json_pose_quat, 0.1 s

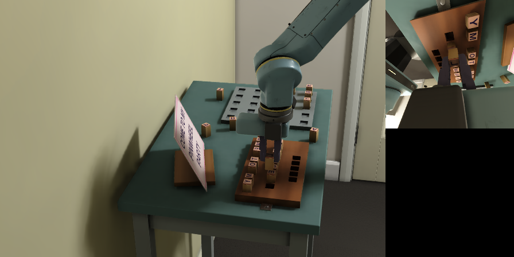R 526 266 901, 0 1 -100, 100 2 0, 16. Camera 405 1307 1516, 24 -85 -47, -97 -25 -4
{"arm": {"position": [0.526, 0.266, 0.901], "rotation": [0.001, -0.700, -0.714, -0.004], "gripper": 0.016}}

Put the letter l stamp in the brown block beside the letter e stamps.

{"arm": {"position": [0.524, 0.282, 0.897], "rotation": [0.002, -0.700, -0.714, -0.005], "gripper": 0.006}}
